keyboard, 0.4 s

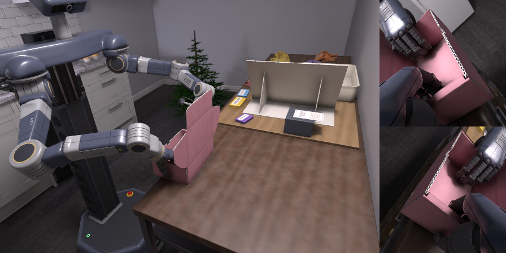R -115 564 650, 6 99 -12, 52 7 85, 12, tips 16 44 122, 21 70 124, 4 71 123, -12 71 121, -27 86 110. L -16 569 824, 8 100 -5, 44 0 90, 45, tips 15 -16 124, 21 -75 125, 4 -77 125, -13 -78 121, -27 -80 109. Base. Camera 587, -4 49 87, 100 8 0

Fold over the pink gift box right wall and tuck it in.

R> x12 thumb 0 1 0 index 0 -1 0 middle 0 -3 0 ring 0 -3 -1 little 0 -1 0 L> z10
